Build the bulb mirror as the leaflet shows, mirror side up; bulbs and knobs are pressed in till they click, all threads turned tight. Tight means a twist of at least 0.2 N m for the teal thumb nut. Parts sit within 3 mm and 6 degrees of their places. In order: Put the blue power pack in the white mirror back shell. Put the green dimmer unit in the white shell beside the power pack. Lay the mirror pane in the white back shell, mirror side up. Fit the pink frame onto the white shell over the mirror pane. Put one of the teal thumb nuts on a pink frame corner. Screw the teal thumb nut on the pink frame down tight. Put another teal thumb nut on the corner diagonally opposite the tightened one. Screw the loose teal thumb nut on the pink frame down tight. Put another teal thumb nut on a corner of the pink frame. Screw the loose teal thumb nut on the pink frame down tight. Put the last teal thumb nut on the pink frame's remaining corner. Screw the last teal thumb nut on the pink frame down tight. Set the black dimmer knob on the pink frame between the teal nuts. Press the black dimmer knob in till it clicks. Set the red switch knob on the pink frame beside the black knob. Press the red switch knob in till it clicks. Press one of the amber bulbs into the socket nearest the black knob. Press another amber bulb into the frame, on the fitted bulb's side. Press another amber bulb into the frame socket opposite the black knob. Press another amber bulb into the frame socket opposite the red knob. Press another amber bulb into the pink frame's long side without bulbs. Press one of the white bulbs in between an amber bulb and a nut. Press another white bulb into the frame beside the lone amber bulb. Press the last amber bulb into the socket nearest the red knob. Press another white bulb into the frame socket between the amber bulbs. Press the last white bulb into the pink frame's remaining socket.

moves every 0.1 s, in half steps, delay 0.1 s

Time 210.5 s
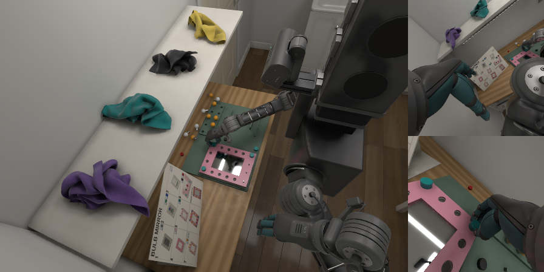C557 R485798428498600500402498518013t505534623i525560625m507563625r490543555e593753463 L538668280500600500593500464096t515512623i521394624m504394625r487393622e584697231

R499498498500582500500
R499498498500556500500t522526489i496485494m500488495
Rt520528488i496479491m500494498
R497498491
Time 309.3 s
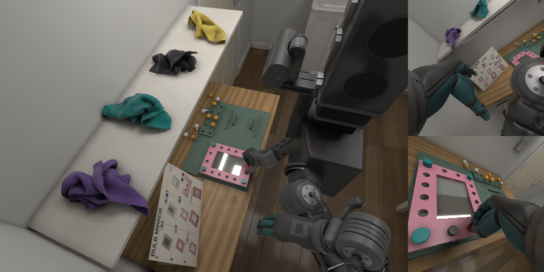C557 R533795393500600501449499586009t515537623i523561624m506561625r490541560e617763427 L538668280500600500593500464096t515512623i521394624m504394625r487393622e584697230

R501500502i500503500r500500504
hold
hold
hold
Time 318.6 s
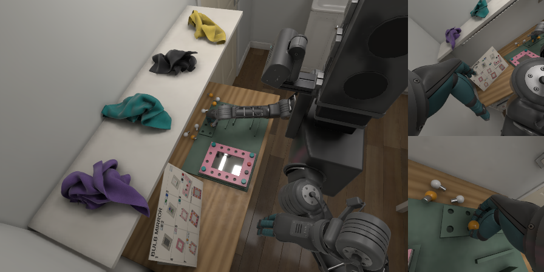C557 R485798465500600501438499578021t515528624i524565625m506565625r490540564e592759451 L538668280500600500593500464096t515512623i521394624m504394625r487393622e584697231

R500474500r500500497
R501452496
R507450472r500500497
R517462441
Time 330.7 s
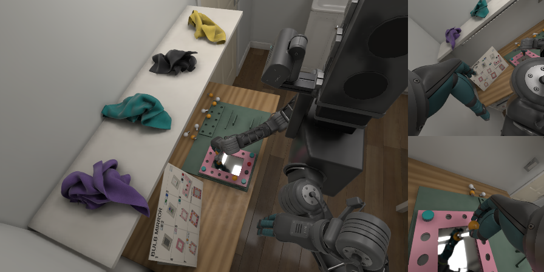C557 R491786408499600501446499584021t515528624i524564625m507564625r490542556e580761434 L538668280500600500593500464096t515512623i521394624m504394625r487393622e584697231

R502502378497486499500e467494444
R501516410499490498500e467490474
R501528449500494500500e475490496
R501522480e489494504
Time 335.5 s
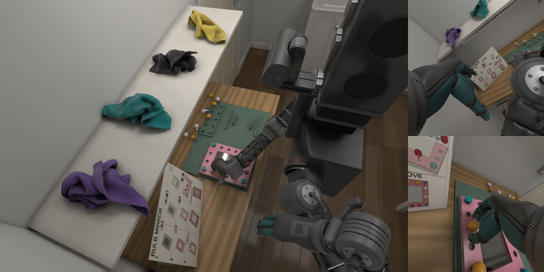C557 R491795381501600501438500578043t514518624i524575625m506576625r490541566e571759424 L538668280500600500593500464096t515512623i521394624m504394625r487393622e584697231

R494460549e495496538
R490480591e511498564
R489496621e524498578
R487502628e530494583
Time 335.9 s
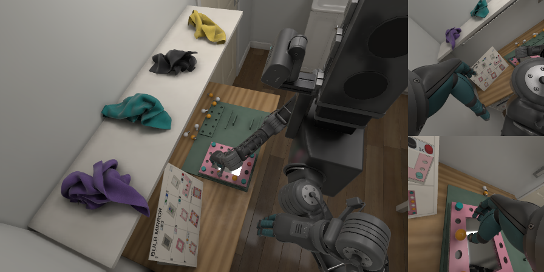C557 R490787391500600501438500578043t515518624i524575625m506576625r490540566e571758432 L538668280500600500593500464096t515512623i521394624m504394625r487393622e584697230

R486506633e533490584
R487506634e533486579
R485506635e532484576
R486508633e532480571
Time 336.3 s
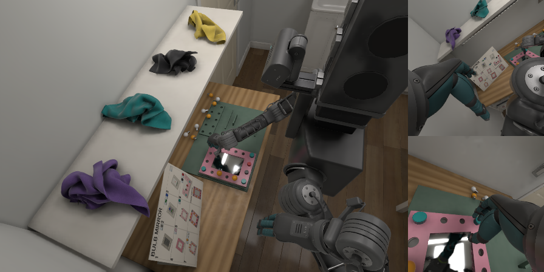C557 R487788418501600501438500578043t515518624i524575625m506576625r490540566e577756449 L538668280500600500593500464096t515512623i521394624m504394625r487393622e584697231

R486506633501502502500e530476566
R487506634e529474562
R487506634e525472557
R486506633e521472552
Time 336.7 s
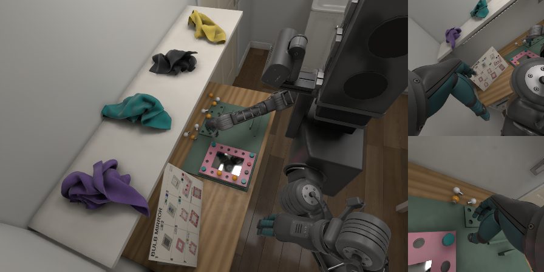C557 R484789447500600501438499579043t515518624i524575625m506576625r490540566e584751463 L538668280500600500593500464096t515512623i521394624m504394625r487393622e584697231

R487506628e516472545
R489506621e512474538
R491504599e508478529
R494502570
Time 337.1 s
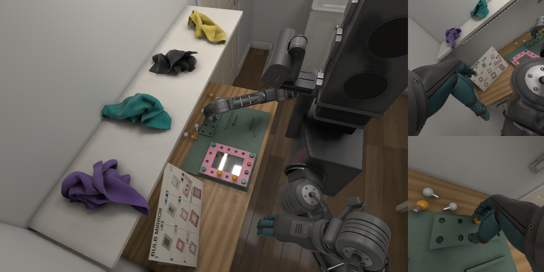C557 R482790474500600501438499579043t515518624i524575625m506576625r490540566e587745473 L538668280500600500593500464096t515512623i521394624m504394625r487393622e584697230

R497502537
hold
hold
hold
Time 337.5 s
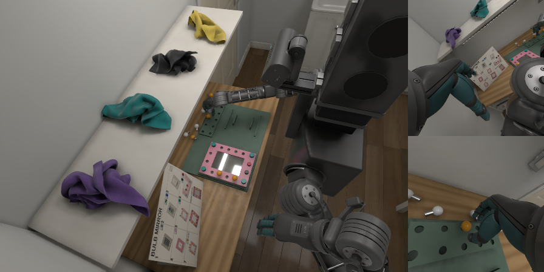C557 R481791484500600501438499579043t515518624i524575625m506576625r490540566e587743475 L538668280500600500593500464096t515512623i521394624m504394625r487393622e584697230

hold
R490516497
R483530495
R485534495
R492528496
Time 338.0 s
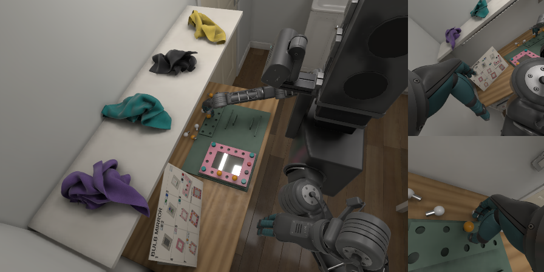C557 R479794483500600501438499579043t515518624i524575625m506576625r490540566e586744474 L538668280500600500593500464096t515512623i521394624m504394625r487393622e584697230

R497518499
hold
hold
hold
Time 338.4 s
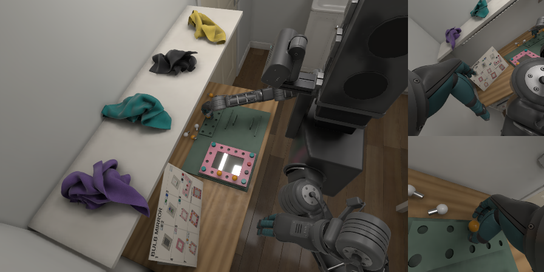C557 R478798483500600501438499579043t515518624i524575625m506576625r490540566e585745472 L538668280500600500593500464096t515512623i521394624m504394625r487393622e584697230

Rt500505500i500495500m500495500
hold
Rt500505500i500495500m500495500
Rt500504500i500495500m500495500
Rt500504500i500495500m500495500
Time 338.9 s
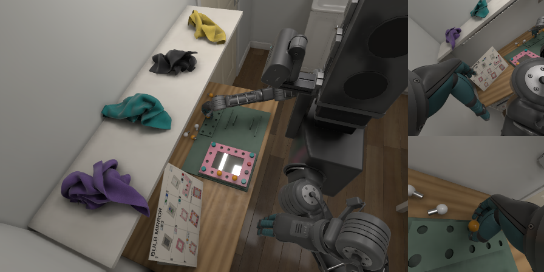C557 R478798483500600501438499579034t515522624i524571625m506571625r490540566e585745472 L538668280500600500593500464096t515512623i521394624m504394625r487393622e584697230

Rt500504500i500495500m500495500
Rt500504500i500495500m500495500
Rt500505500i500495500m500495500
Rt500503499i499499499m500499499
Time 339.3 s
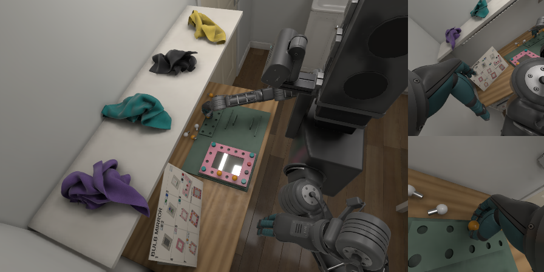C557 R478798483500600501438499579024t515526625i524565626m506565625r490540566e585745472 L538668280500600500593500464096t515512623i521394624m504394625r487393622e584697230

R500500500498498501500t501509498i499497499m500498499r500500498
Rt502514496i499495498m500496498r500500497
R500500500500500500500t502515496i499493498m500494498r500500497
R499486498t501514496i499491497m500492497r500500497
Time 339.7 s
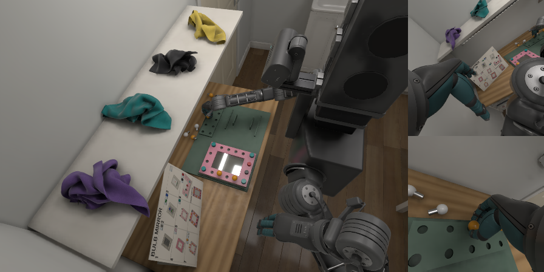C557 R478798483500600500437499578022t515528624i524564625m506565625r490540564e585745472 L538668280500600500593500464096t515512623i521394624m504394625r487393622e584697230

R499462498i498491498r500500497
R499450485r500500497
R498454460r500500497
R497470420e484508485
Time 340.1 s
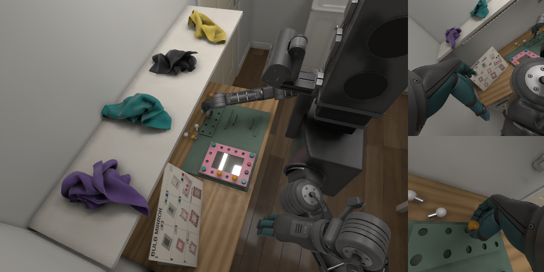C557 R478791482500600501438499578021t515528624i524564626m506564625r490540560e585744473 L538668280500600500593500464096t515512623i521394624m504394625r487393622e584697230

R494484389r500501497e476516468
R494494372e470524453
R494498366e467526444
R494496366r500501499e464524441
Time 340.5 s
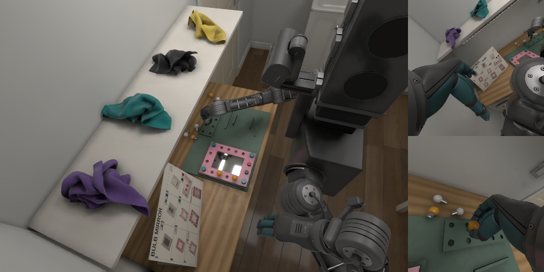C557 R477787461499600501438499578021t515528624i524564626m506564625r490541557e580747467 L538668280500600500593500464096t515512623i521394624m504394625r487393622e584697231

R494496366e460522438
R494496366e458520432
R494496366e459514428
R493496369e458510426
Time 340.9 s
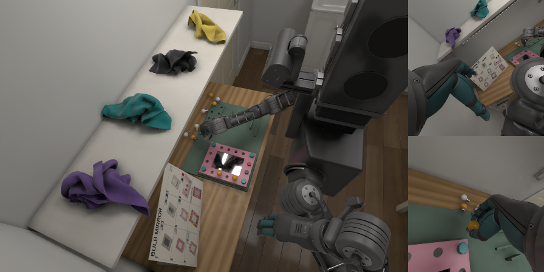C557 R476786432499600501438499578021t515528624i524564626m506564625r490542556e572752454 L538668280500600500593500464096t515512623i521394624m504394625r487393622e584697230

R494496372e459506423
R496506395e470504434
R497520433
R499526468
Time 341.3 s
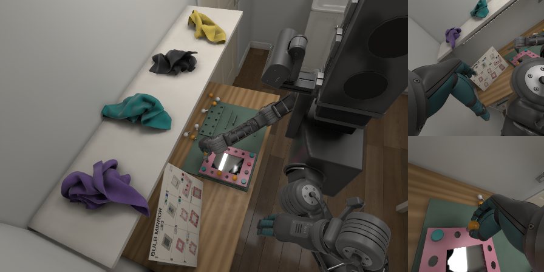C557 R475786409499600501438499578021t515528624i524564626m506564625r490542556e564754438 L538668280500600500593500464096t515512623i521394624m504394625r487393622e584697230

hold
R501504497
R500500500
hold
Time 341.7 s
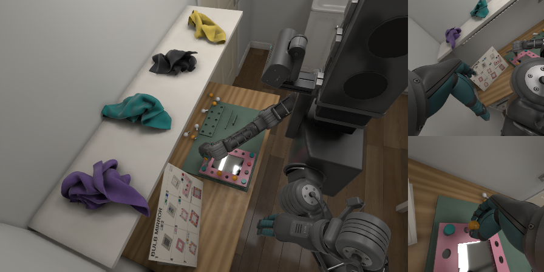C557 R475790402500600501438499578021t515528624i524564626m506564625r490542556e564754435 L538668280500600500593500464096t515512623i521394624m504394625r487393622e584697230

R498502501
R498506501497500499500
R498508501
R498510501
R500510500
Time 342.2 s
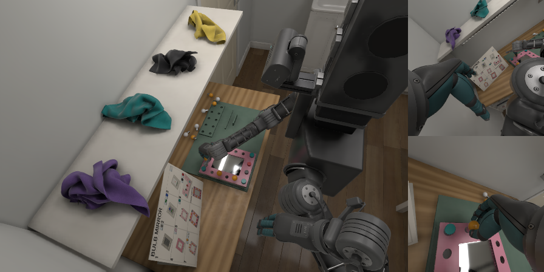C557 R474791402500600499438501578021t515528624i524564626m506564625r490542556e564754435 L538668280500600500593500464096t515512623i521394624m504394625r487393622e584697230

R500510500
R500510500
R500510500
R500510500
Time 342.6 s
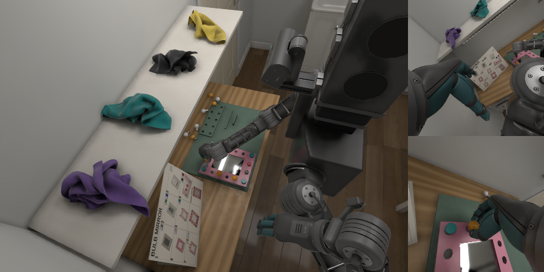C557 R474793402500600499438501578021t515528624i524564626m506564625r490542556e564754435 L538668280500600500593500464096t515512623i521394624m504394625r487393622e584697230

R500510500
R500508500
hold
hold
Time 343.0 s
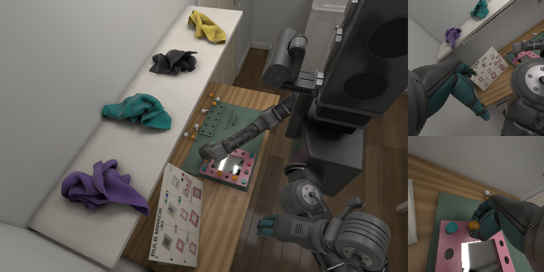C557 R474795402500600499438501578021t515528624i524564626m506564625r490542556e565755435 L538668280500600500593500464096t515512623i521394624m504394625r487393622e584697230

hold
R500508500t501516496i499491497r500501500
R500516500m499492497
R500520500
R503526501t503517495
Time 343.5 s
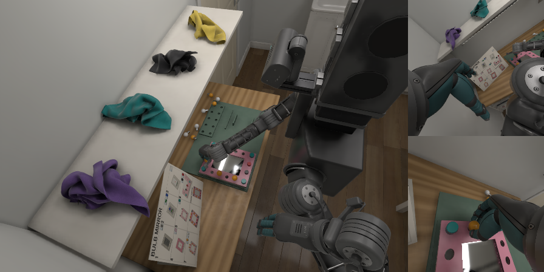C557 R474795402500600499438500578021t514527624i524563625m506563625r490543556e565755435 L538668280500600500593500464096t515512623i521394624m504394625r487393622e584697230

hold
hold
R505508502
R505494502
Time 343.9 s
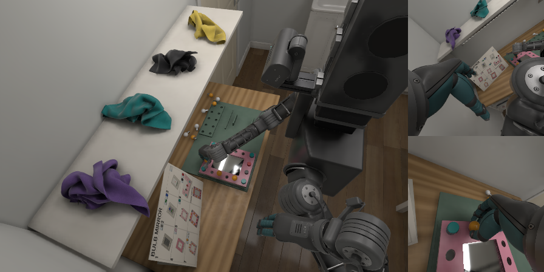C557 R473796402499600499438500578021t513526624i524562625m505562624r490543556e565755434 L538668280500600500593500464096t515512623i521394624m504394625r487393622e584697231

R504494501
hold
R500496500
hold
Rt501513497i499493498m500494498
Rt500504499i500498499m500498499
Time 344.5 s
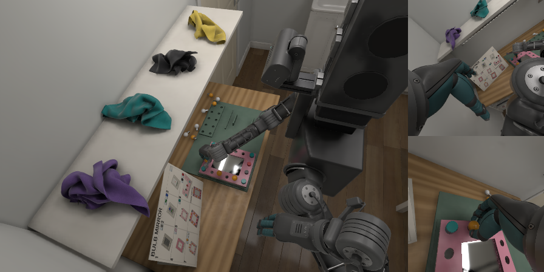C557 R474795402500600499438501578020t514528624i524563625m505563625r490543556e565755435 L538668280500600500593500464096t515512623i521394624m504394625r487393622e584697230

R500496500t500499500i500501500m500501500
Rt500497500i500503500m500503500
Rt500495500i500505500m500505500
Rt501490500i500511500m500511500r500498504
Rt501493500m501509500r500497506
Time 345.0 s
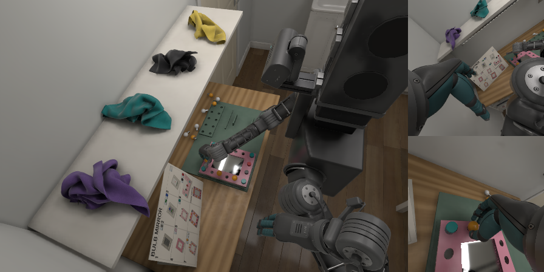C557 R474795402500600499438500578025t514525624i524565625m505565625r490543556e565755435 L538668280500600500593500464096t515512623i521394624m504394625r487393622e584697230

Rt501497500i499506500r500498507
Rr500499505
Rr500500504
hold
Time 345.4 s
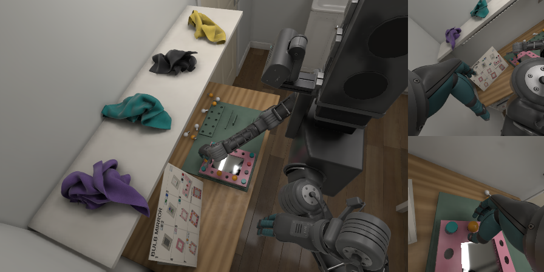C557 R474795402500600499438501578042t515518624i524575625m506575625r490540564e565755435 L538668280500600500593500464096t515512623i521394624m504394625r487393622e584697230

hold
R500494500
R499472503
R501450515e491492516
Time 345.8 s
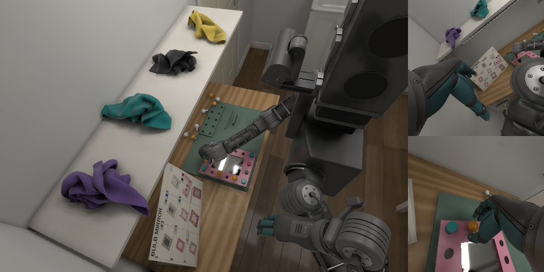C557 R474794402500600499438501578042t515519624i524575625m506575625r490540566e565755435 L538668280500600500593500464096t515512623i521394624m504394625r487393622e584697230

R507458555e507494544
R514480597e529496568
R522498624e546498579
R521504635e553494583
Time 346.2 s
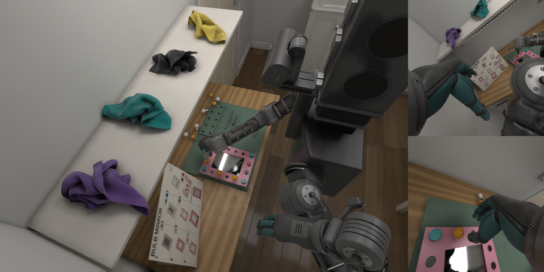C557 R476787413500600499438500578042t515519624i524575625m506575625r490540566e567754443 L538668280500600500593500464096t515512623i521394624m504394625r487393622e584697230

R523508639e556488580
R523506639e555482576
R520506637e554478572
R520506637e552474566
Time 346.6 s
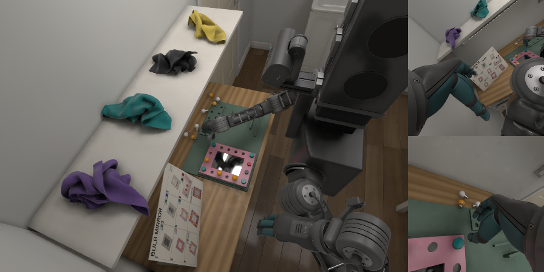C557 R480788442500600499438501578042t515519624i524575625m506575625r490540566e579751460 L538668280500600500593500464096t515512623i521394624m504394625r487393622e584697231

R522506637e552470562
R522506637e548468557
R523508639503500501500e544466552
R522506637e540464547
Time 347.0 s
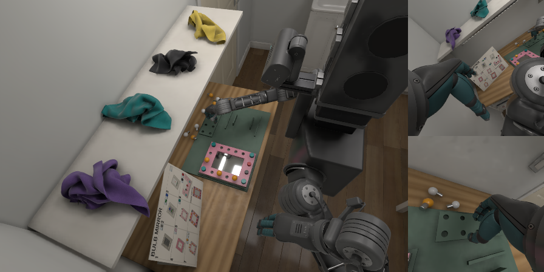C557 R485789471500600500438501578042t515519624i524575625m506575625r490540566e589745473 L538668280500600500593500464096t515512623i521394624m504394625r487393622e584697231

R521506633
R520506625
R516504603
R513502576501502502500
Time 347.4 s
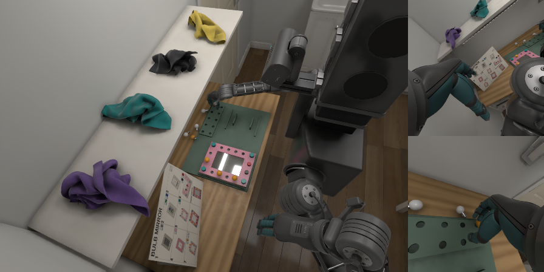C557 R489790495500600501438500578042t515519624i523575625m506575625r490540566e596738482 L538668280500600500593500464096t515512623i521394624m504394625r487393622e584697231

R506502540
R503502514
hold
hold
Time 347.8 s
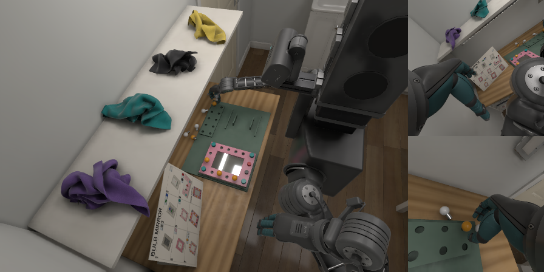C557 R491791509499600500438499579042t515519624i523575625m506575625r490540566e598736484 L538668280500600500593500464096t515512623i521394624m504394625r487393622e584697231

R492514496
R485530495502498499500
R485534493
R492528496
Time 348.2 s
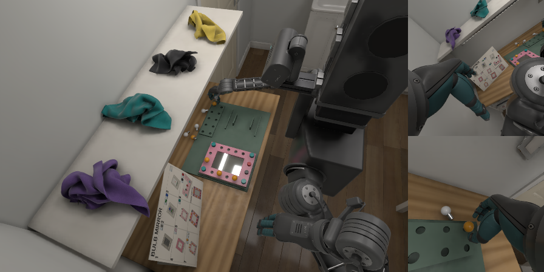C557 R489794508500600501438499578042t515519624i523575625m506575625r490540566e596738482 L538668280500600500593500464096t515512623i521394624m504394625r487393622e584697231

R497516499
hold
hold
hold
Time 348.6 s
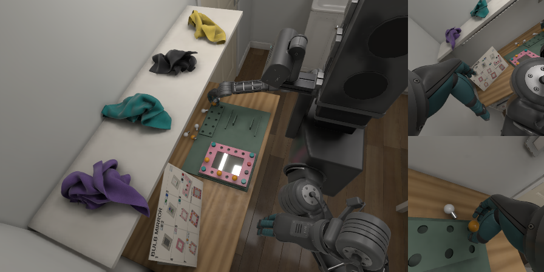C557 R488797508500600501438499578042t515519624i523575625m506575625r490540566e595739481 L538668280500600500593500464096t515512623i521394624m504394625r487393622e584697231

Rt500505500i500495500m500496500
hold
Ri500495500m500496500
Rt500503500i500495500m500496500
Rt500503500i500495500m500496500
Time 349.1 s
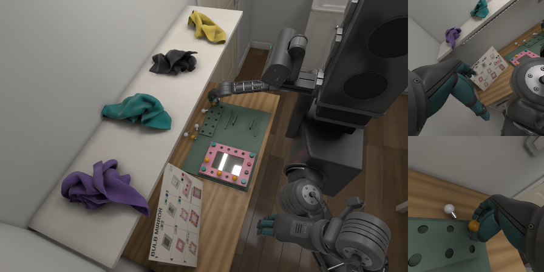C557 R488797508500600502438499578032t515523624i523570625m506571625r490540566e595739481 L538668280500600500593500464096t515512623i521394624m504394625r487393622e584697231

Rt500503500i500495500m500496500
Rt500504500i500495500m500496500
Rt500504500i500495500m500496500
Rt500499500i500500499m500496500
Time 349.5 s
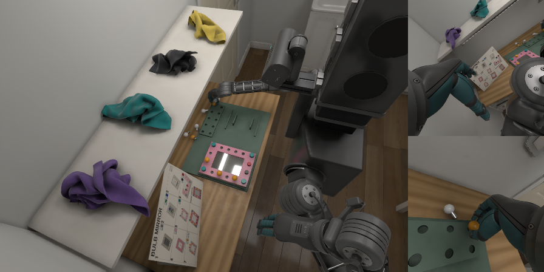C557 R488797508500600502438499578024t515526624i524565626m506566625r490540566e595739481 L538668280500600500593500464096t515512623i521394624m504394625r487393622e584697231

Rt500501500i500498500m500499500
Rt500508498i499496499m500499499r500500499
Rt501514497i499493499m500497499r500500497
R500488500t501511497i499494498
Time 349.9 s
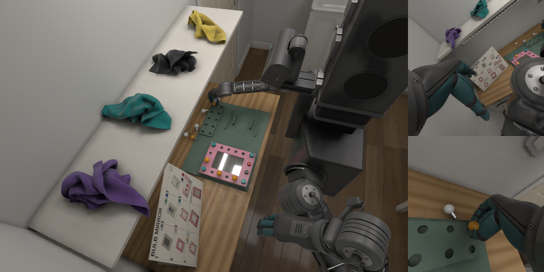C557 R488797508500600502438499578022t515527624i524564626m506565625r490540565e595739481 L538668280500600500593500464096t515512623i521394624m504394625r487393622e584697231

R500464500t501510498i499493498m500495498r500500497
R498448488r500500497e503484514
R496446461t501510498
R492456426t501511497r500500497
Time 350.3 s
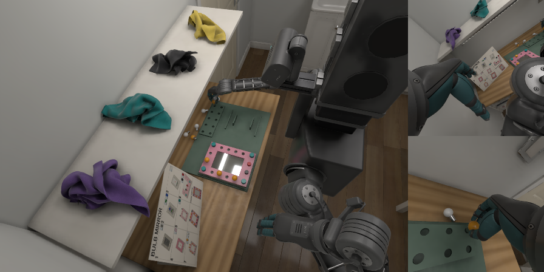C557 R488790506499600502438498578021t515527624i524563626m506564625r490540561e595737482 L538668280500600500593500464096t515512623i521394624m504394625r487393622e584697231

R491470393t502512497
R488478374t502513497i499492498r500501497
R488484368t502514496m500494498
R486490367r500501498e463530462
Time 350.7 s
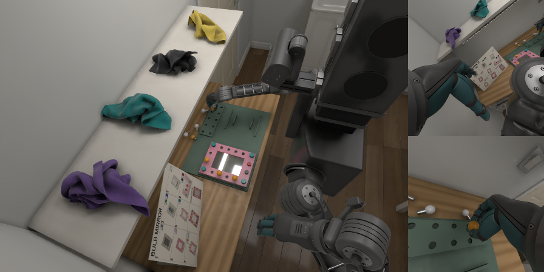C557 R486783483499600502438498578021t515528624i524563626m506564625r490541558e593740479 L538668280500600500593500464096t515512623i521394624m504394625r487393622e584697231

R488494366r500501499e459530457
R488498368i499491497m499494498e456530450
R488502366r500501499e455530442
R486504367e453528436
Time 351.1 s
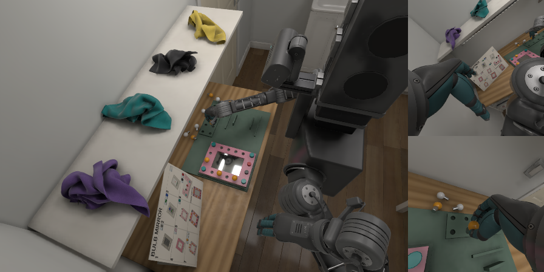C557 R484782459499600502438498578021t515528624i524563626m506564625r490542556e585747470 L538668280500600500593500464096t515512623i521394624m504394625r487393622e584697230

R488506368e452526432
R489510370e455524429
R488514374e456518426
R490520397e467512438
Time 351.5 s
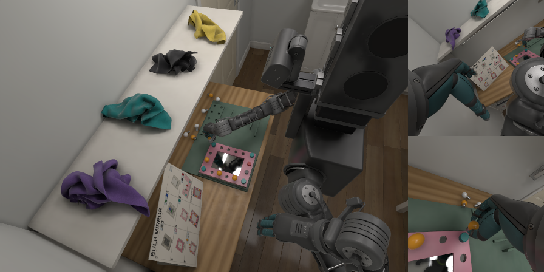C557 R481784428499600501438499578020t515528624i525563626m506564625r490543556e575752456 L538668280500600500593500464096t515512623i521394624m504394625r487393622e584697230

R495530434
R497530469
hold
R499504498
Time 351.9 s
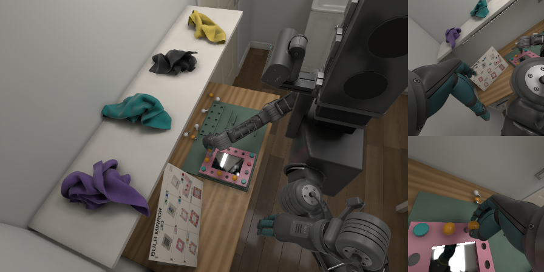C557 R480790415500600501438499578020t515528624i525563626m506563625r490543556e571755446 L538668280500600500593500464096t515512623i521394624m504394625r487393622e584697231

hold
hold
R497502503497500499500
R496506506494500496500
R497508503
